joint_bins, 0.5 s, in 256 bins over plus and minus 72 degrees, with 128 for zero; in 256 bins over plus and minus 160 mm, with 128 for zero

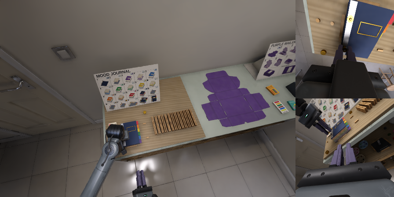R joints -24 7 -78 76 69 15 -135, 173 45 870, 94 20 -26, 5 -87 -48, 13. L joints -9 6 -22 108 17 -98 19, 357 155 887, 0 1 -100, 21 -98 -1, 15. Torso joints 574. Base. Head 0 62. Camera 224 0 1688, 47 0 -88, 0 -100 0

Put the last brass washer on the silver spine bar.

128 128 128 128 128 128 128 35 127 126 129 123 128 133 127 0 128 128 128 128 128 128
